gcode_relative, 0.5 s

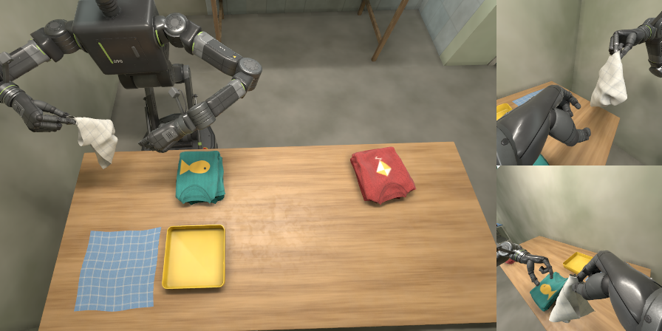R 469 -70 401, -11 71 -70, 95 28 14, 0, tips 14 38 125, 17 51 126, 6 45 63, -10 43 56, -22 42 51. L 471 123 283, -33 -68 -65, -78 59 -21, 28, tips 15 -17 124, 15 -76 125, 7 -44 74, -10 -40 66, -22 -39 60. Base. Camera 969 443 1074, -42 2 -91, 7 100 -1

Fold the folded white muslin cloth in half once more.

T2 G91 G1 X-0.2 Y-2.3 Z-10.2 A-5.2 B10.6 C8.8 S27.9
